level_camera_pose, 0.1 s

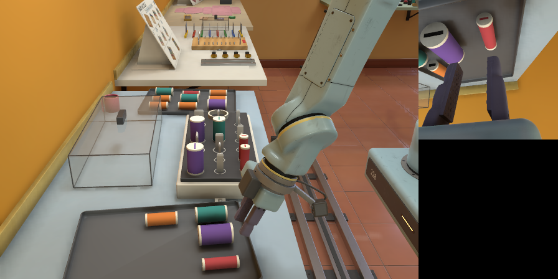R 60 425 556, -43 90 -7, 16 0 -99, 29. Base. Camera 514, 0 43 90, 100 0 0
R515606389457590493516500401029 B500500500

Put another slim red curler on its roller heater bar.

R516612386454589494513500401029
